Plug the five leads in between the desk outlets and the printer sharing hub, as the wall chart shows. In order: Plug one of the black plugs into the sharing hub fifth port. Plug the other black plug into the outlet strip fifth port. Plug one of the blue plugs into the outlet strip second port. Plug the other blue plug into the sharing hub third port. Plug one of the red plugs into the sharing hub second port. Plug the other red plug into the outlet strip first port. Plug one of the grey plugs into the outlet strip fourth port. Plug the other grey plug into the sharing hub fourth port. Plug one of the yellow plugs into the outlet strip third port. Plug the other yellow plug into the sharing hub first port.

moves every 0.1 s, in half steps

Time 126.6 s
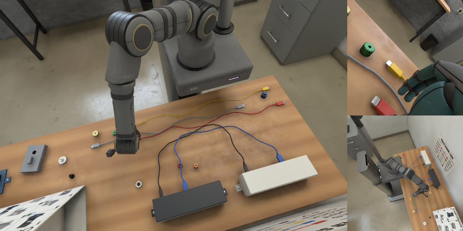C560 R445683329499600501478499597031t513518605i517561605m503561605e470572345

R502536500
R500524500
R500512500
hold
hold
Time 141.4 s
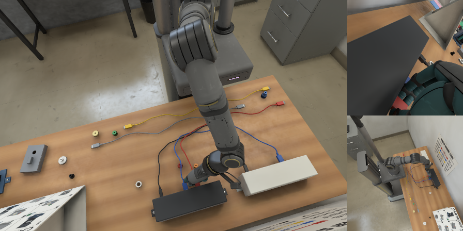C560 R506680282500600500403500475012t513527604i517551605m504552605e505569330

R504498499500506500500t504531484i499479490m500489495
R505500497500508500500t505532484i499478490
R505500497500506500500t505532484i497478489m500488495
R507498495500506500500
R507498493500508500500t505532483i499477489
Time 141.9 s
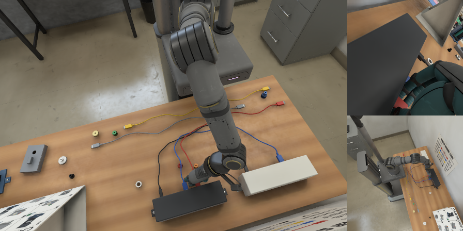C560 R507680282500600500402500480011t513528604i519551605m503552605e506571329

R508498489
R508500487500506500500
R507500485
R505500485
R505498485
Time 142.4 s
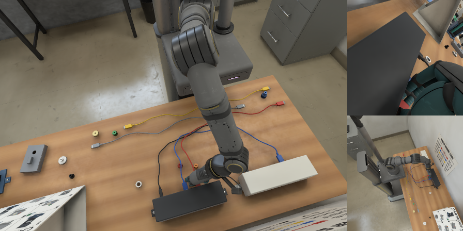C560 R507680281499600501401499484011t511528603i516551605m503552605e507572329

R503498484
hold
R503498486t509531484m501486494
hold
hold
R501498492498496498500t509525488i500481491m502489495
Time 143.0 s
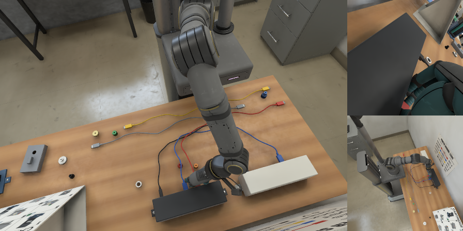C560 R507680281499600501401499484011t509528603i517551605m502553605e507573328

R501498496498494498500t509521492i500485494m502491496
R497498504498492498500t509517494i498487495m502492497
R497498508498490500500t507515495i496489496e491488506
R496500509t507514495i499490496m500493497
Rt506513496i499491497m500494498
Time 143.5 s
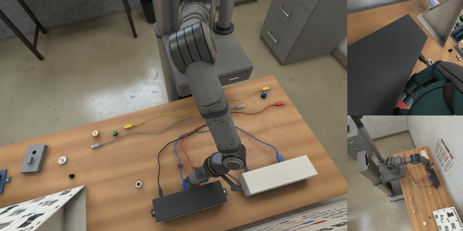C560 R507680282500600500402500479012t514526604i518551605m504551605e505571329

Rt504512496m500495498
Rt503511496i499492497m500496498
Rt502511497
Rt502508498i500495498m500498499
R500498498t501503500i500498500m500499500
R501498496t500500499i500501500m500501500
R501500494t500499500i500501500m500502500
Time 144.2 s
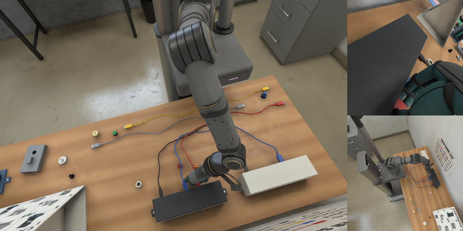C560 R507680282500600500402500479014t514525604i517551605m503552605e505571329

R499498496t500501500m501500500
R498486498t501500500m500501500
R497468504t501498500i500503500m500503500
R497440514t500493500i500508500m500508500
R493418525t499497500i500504500m500503500
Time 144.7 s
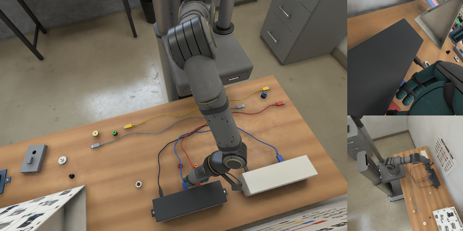C560 R506675282500600500402500479021t515522604i517555605m504556605e505567331

R492414531t498495500i500506500m500505500
R492426531t498498500
R494452519
hold
hold
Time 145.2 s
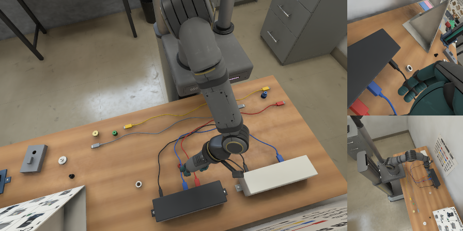C560 R505661287500600500402500479031t513518604i517561605m504561605e503555339

R500500500
hold
R503498505
R517492517500492500500
R538484536500484500500
R561474556500474500500
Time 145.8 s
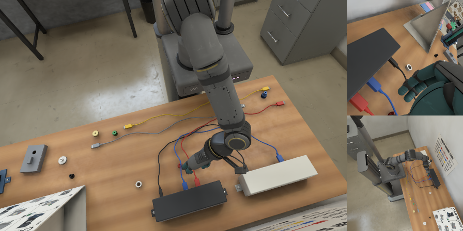C560 R508660290500600500403500475031t513518604i517561605m504561605e504553340

R576466573500466500500
R585462581502462500500
R586460585502462500500
R588458583502460500500
R588458583502460500500e528456560
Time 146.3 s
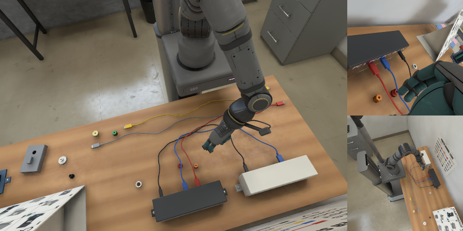C560 R526652307500600500414500450031t513518604i517561605m504561605e511542351

R589456582502458500500e525460562
R589456580502460500500
R591458578502460498500
R594464576502460498500
R596470577502462498500
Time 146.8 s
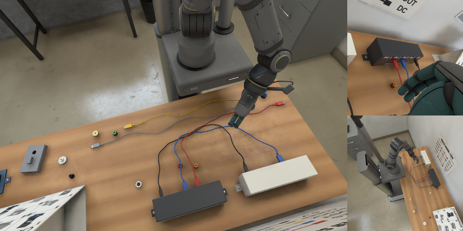C560 R546643325500600500433500426031t513518604i517561605m504561605e517534365

R597478579500462500500
R594490585500462500500
R591506588502462500500
R588522587502462498500
R584536587502462498500
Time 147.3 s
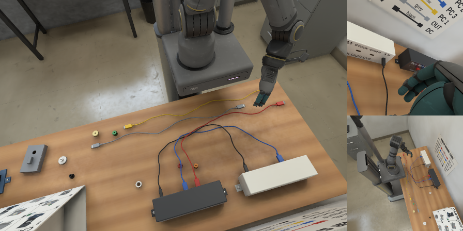C560 R566642344499600500457499410031t513518604i517561605m504561605e524535365

R585548579502462498500
R586558573502460498500
R588564561500460498500
R588566551500458498500
R586560538500458498500
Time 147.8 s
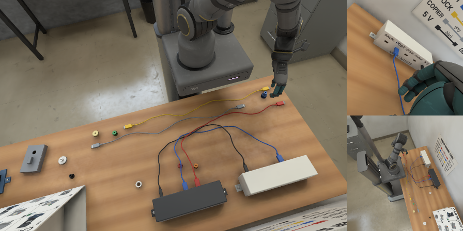C560 R585654360499600500486500401031t513518604i517561605m504561605e544548356

R584556530500456498500
R582558521500458498500
R576568516500460498500e554566494
R557580511500468498500
R538588505500478498500
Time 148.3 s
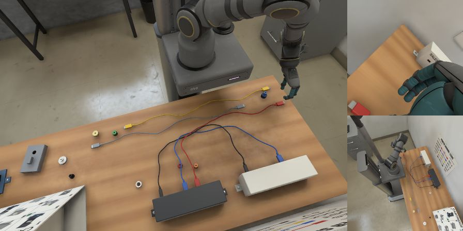C560 R602669365499600500516500401031t513518604i517561605m504561605e558563356

R520576502500488498500
R509556498500494498500
R502532498
hold
hold
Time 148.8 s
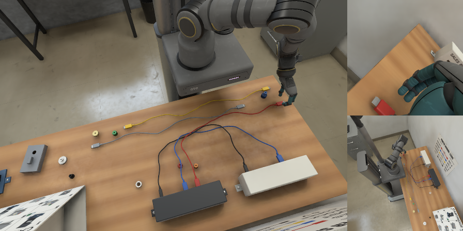C560 R605681366500600500522500402031t513518604i517561605m504561605e563572356

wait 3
R496498497
hold
hold
R498498498
hold
hold
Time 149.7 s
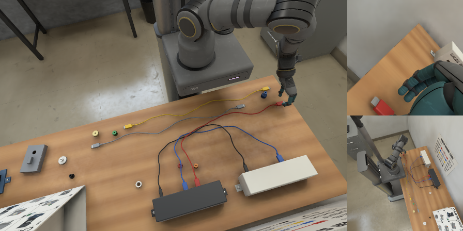C560 R605681366500600500522500402031t513518604i517561605m504561605e563572356

R498510498
R498522498
R496532497
R496534497
R498528498
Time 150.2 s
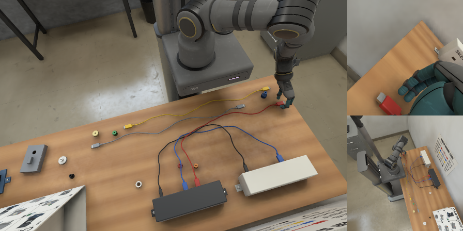C560 R605686365500600500522500402031t513518604i517561605m504561605e565575356

R498522498
R498512500
hold
hold
Rt500504500i500498500m500498500
Rt500506500i500495500m500495500
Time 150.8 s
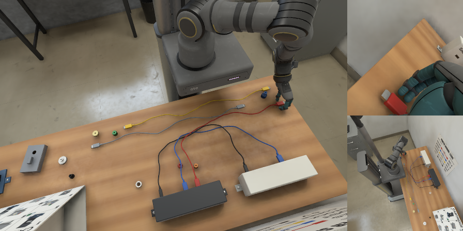C560 R605688365500600500522500402028t513519604i517560605m504560605e566577356

hold
Rt500505500i500495500m500495500
Rt500504500i500495500m500495500
Rt500504500i500495500m500495500
Rt500504500i500495500m500495500
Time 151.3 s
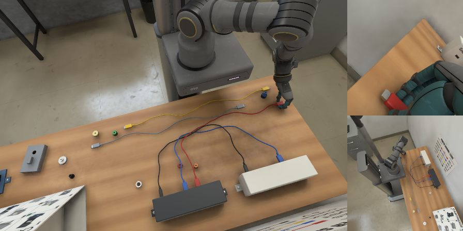C560 R605688365500600500522500402015t513525605i517553605m504552605e566577356

Rt500499500i500495500m499500500
Rt500506498i500497499m500499499
Rt501514496i500493497m500496498
Rt502520493i500491496m500494498
Rt502518494i500490496m500494498
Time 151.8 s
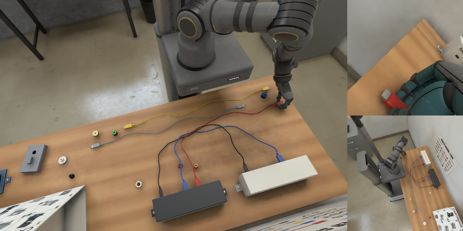C560 R605688365500600500522500402012t513527604i518551605m503552605e566577356

Ri499489496
Rm501493497
hold
hold
R499472496
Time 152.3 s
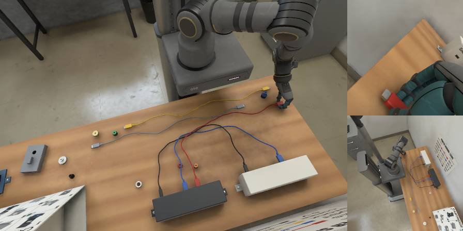C560 R605688365500600500522500402012t513527604i517551605m504552605e566577356

R498444491500504500500
R494414477500514500500
R489402461500524500500e452432483
R484410446500534500500
R481426438500540500500
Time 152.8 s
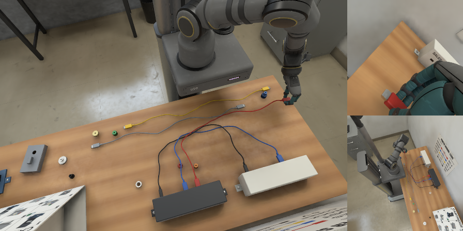C560 R603670358500600500507500400012t513527604i517551605m504552605e558565354

R482440432500544502500
R482444432500544502500
R482448434500544500500
R481450438500544500500
R483456440500544500500
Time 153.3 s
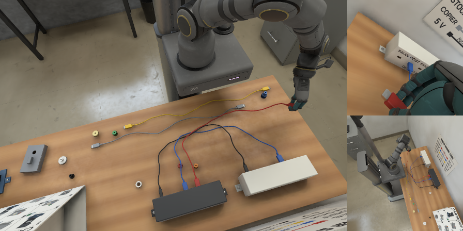C560 R599659344500600500474500404012t513527604i517551605m504552605e550559351

R483464440500544500500
R483476440500544500500
R482488442500544502500
R484498444500544502500
R486502446500544500500
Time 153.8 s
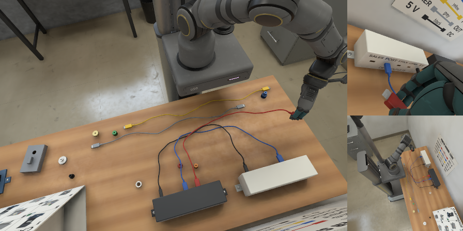C560 R596655331500600500443500418012t513527604i517551605m504552605e548559348

R487506449500544500500
R489508451500542500500
R492510456500542500500
R492512458498542500500
R493514460498544500500
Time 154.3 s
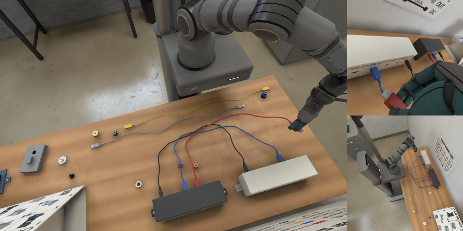C560 R594657321500600500420500441012t513527604i517551605m504552605e549566344

R493516460500544500500
R493526460500544500500
R493538462500542500500
R494560466500538500500
R495578471498532500500
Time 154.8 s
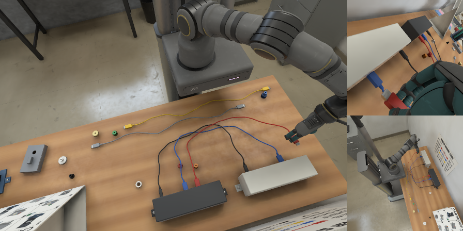C560 R594666313499600501405500469012t513527604i517551605m504552605e552577342

R498580479498520498500
R499570484498510498500
R501550486
R501534486500500500500
R500516488
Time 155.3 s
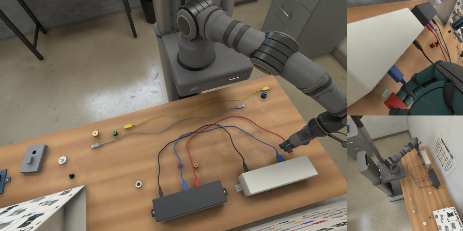C560 R594679310500600500403500476012t513527604i517551605m504552605e556590341

hold
R498500498
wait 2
R500502490
R501504482
R502504478500502500500
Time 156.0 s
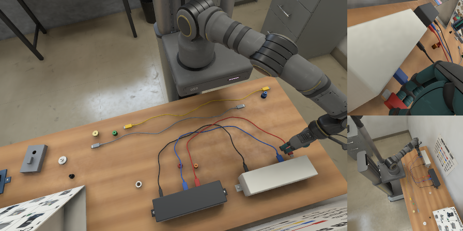C560 R594680308500600500403500475012t513527604i517551605m504552605e557593342

R503500482
R502498488
R503498492
R503498494
R505496497
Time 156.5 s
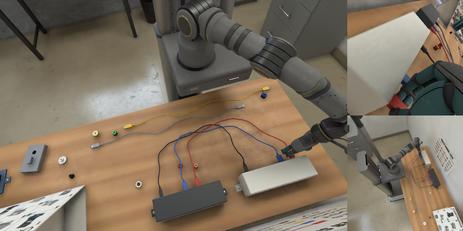C560 R595680305500600500403500476012t513527604i517551605m504551605e557595343

R507494497
hold
R503498494
R499502492
R498502491
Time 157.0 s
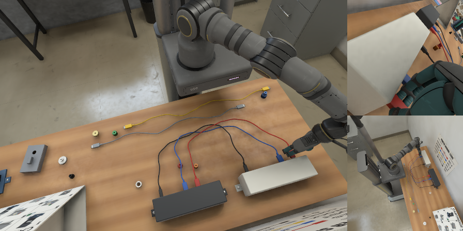C560 R596679305499600500403499476012t513527604i517552605m504551605e558596343

hold
hold
hold
R499500494500502498500t504525489i500482493m500491496
R499498494500504498500t505533483i500477489m500488494
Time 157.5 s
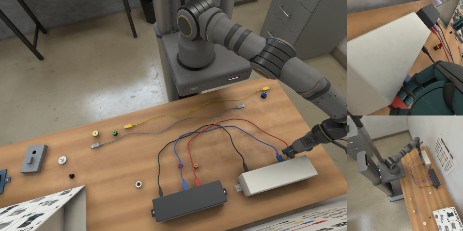C560 R595680305500600501403500477011t513528604i517552605m503551605e558596343

R499498494500506500500t505533482
R501498492498506500500t505533482i499477489m501487494
R504500491498508500500t506533482
R505500487498508500500
R505498485500508498500
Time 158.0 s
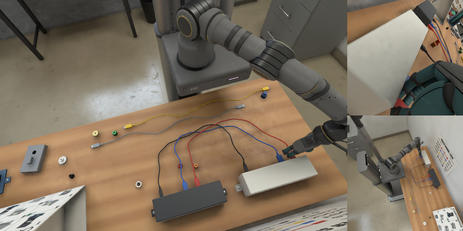C560 R596680304499600500402499482011t512529604i519552605m504552605e559599344

R505498483500506498500
R506498481
R504500480
R503500482
hold
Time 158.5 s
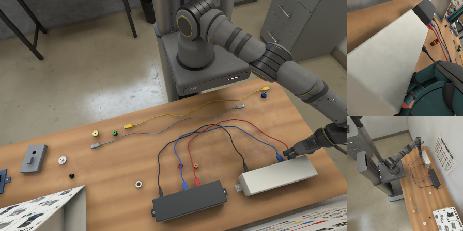C560 R596680303499600501401500485011t509530603i519552605m504553606e560603346

R503498484
hold
hold
R500498490496496499500t507530485i497478490m500486494
R499498496496494497500t506524490i498483493m500488496
R496498501498492498500t506520492i498485494m500490496
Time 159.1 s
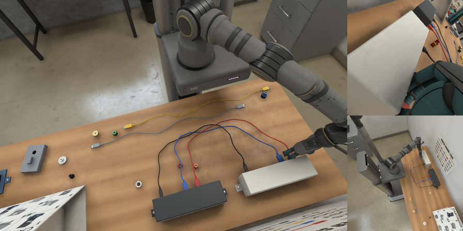C560 R596680303499600500401499484011t509529603i519552605m503553606e559602345

R494498509500492498500t506517494i498487496m500491497
R495498507500494500500t504515495i498489496m500492497
R495500507500496500500t503514495i498490496m501494497
Rt501514496i498491497m501495498
Rt501513496i499492498
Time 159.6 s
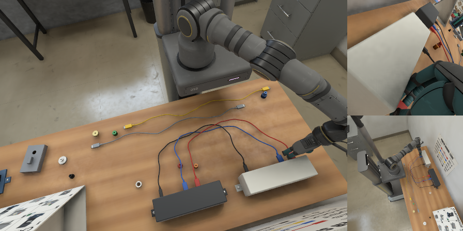C560 R595680303500600500402500479012t512527604i518551605m504552605e558597343

Rt500513496i499493498m500496499
Rt500510497i500495498m500497499
R498500500t500503499i500498499m500499499
R498500498t500499500i500501500m500500499
Rt500499500m500501500
R498496498
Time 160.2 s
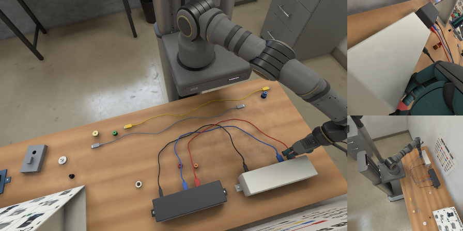C560 R595680303500600500402500479015t511525605i518553606m504553605e558598343

R498484500t500499500i500501500m500501500
R498468502t500498500i500503500m500503500
R495440513t501492500i500508500m500507500
R491420525t501498500i500502500m500502500
R490414531t501495500i500505500m500505500
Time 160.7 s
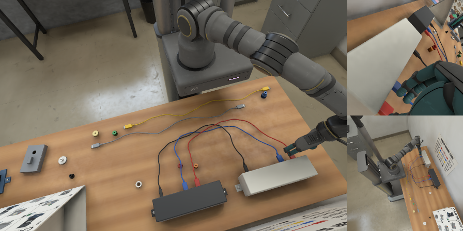C560 R595671305500600500402500479026t512520605i518558606m504558606e556589341

R491426529
R494452519
hold
R497492504
hold
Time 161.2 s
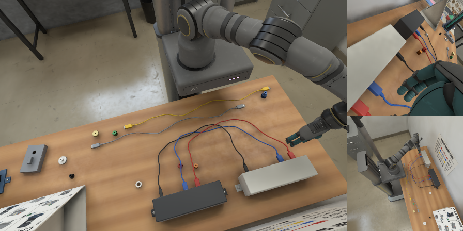C560 R594661309500600500402500479031t512517605i518561606m504562606e553580341

hold
R498500500 B500499500
B501491500
B501475500
B502460500
